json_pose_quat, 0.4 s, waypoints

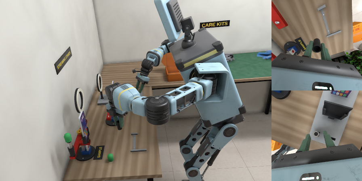R 407 -283 886, 40 22 -89, 50 -86 1, 44. L 508 240 962, 0 -1 -100, -80 59 0, 26. Base. Camera 342 1261 1703, 5 -88 -47, -100 -1 -9
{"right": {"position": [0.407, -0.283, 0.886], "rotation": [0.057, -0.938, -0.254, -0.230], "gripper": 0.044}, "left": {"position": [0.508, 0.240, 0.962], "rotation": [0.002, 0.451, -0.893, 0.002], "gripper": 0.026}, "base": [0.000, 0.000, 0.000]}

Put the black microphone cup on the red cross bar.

{"left": {"position": [0.545, 0.187, 0.994], "rotation": [0.003, 0.651, -0.759, 0.002], "gripper": 0.000}}
